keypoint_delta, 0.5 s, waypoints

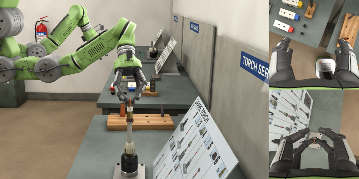R -11 293 971, 10 81 -58, -99 0 -16, 23, tips 18 -20 147, 18 19 147, -18 11 146, -18 -10 146. L -190 268 1748, 44 89 14, 30 0 -95, 126, tips 18 74 147, 18 -74 147, -18 -74 147, -18 74 147. Base. Camera 1363, 0 26 97, 100 -1 0

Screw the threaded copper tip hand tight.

R501502500494500500503500502t500500500i500500500m500510500r500489500 L501500500i500500500r500500500 B500500500
